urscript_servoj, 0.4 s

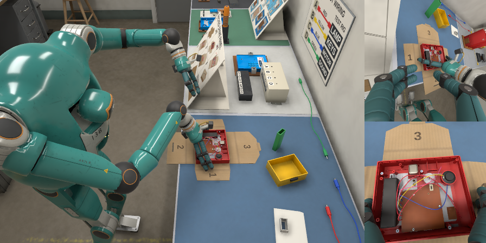R joints 61 2 -57 76 16 -86 154, 504 110 3, 52 3 -86, 12 -99 4, 126, tips 0 -100 127, 12 99 131, -12 100 130. L joints 10 62 5 123 82 -67 125, 423 279 147, 46 -53 -71, -7 -82 56, 32, tips 0 25 145, 12 -24 146, -12 -24 146. Torso joints 481. Base. Camera 534 -596 881, -13 69 -72, 99 15 -3
servoj([1.0685, 0.0347, -1.0013, 1.3222, 0.2863, -1.5001, 2.6909]) # right
rq_move(0) # right
set_thumb([0.000, -0.100, 0.127]) # right
set_index([0.012, 0.099, 0.131]) # right
set_middle([-0.012, 0.100, 0.130]) # right
servoj([0.1768, 1.0812, 0.0816, 2.1438, 1.4272, -1.1683, 2.1887]) # left
rq_move(191) # left
set_thumb([0.000, 0.025, 0.145]) # left
set_index([0.012, -0.024, 0.146]) # left
set_middle([-0.012, -0.024, 0.146]) # left
set_torso([0.481])
set_base([0.000, 0.000, 0.0000])

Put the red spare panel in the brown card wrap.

servoj([1.0290, 0.1148, -1.0165, 1.4290, 0.2959, -1.5282, 2.6964]) # right
set_thumb([0.000, -0.095, 0.131]) # right
set_middle([-0.012, 0.099, 0.131]) # right
servoj([0.1789, 1.0814, 0.0802, 2.1431, 1.4266, -1.1688, 2.1896]) # left
rq_move(189) # left
